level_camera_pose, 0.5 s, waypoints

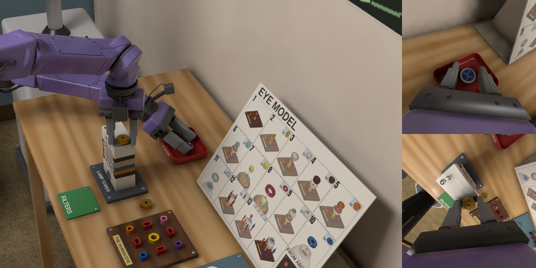R -128 837 1078, 0 100 0, 100 0 1, 39. L 23 968 1241, 80 58 -18, -22 0 -98, 46. Camera 998, 4 60 80, 100 -6 0
R468709519500600500600500501039 L506742560580558482478500402046

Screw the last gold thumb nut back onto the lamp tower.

R475704513500600500575500567042 L506737560580558482478500402046
